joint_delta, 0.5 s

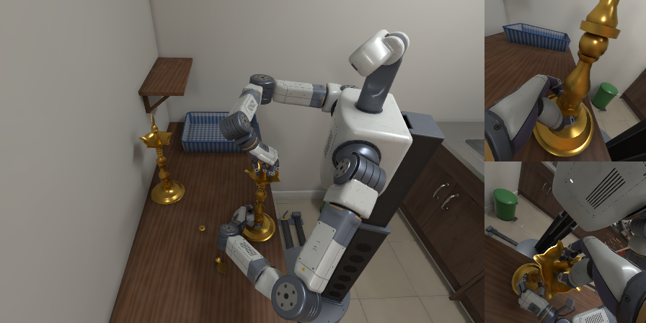R joints 93 -6 -86 85 129 -102 -100, 327 105 1118, 0 0 -100, -96 -27 0, 20, tips 14 28 125, 24 63 125, 7 62 126, -10 40 66, -21 39 59. L joints 24 50 -58 97 118 -55 -36, 333 103 850, -61 -47 -64, -53 84 -11, 41, tips 16 -17 124, 25 -77 125, 7 -70 126, -10 -43 56, -22 -42 51. Torso joints 771. Base. Camera 261 772 1721, 16 -75 -64, -97 -24 4

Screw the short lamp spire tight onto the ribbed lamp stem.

R515655483660465817923480t504533487i497481494m499487493r500500495l501500497 L505501496501494499513485t507466491i498516497m499518493r500501500l501500500 B500500500
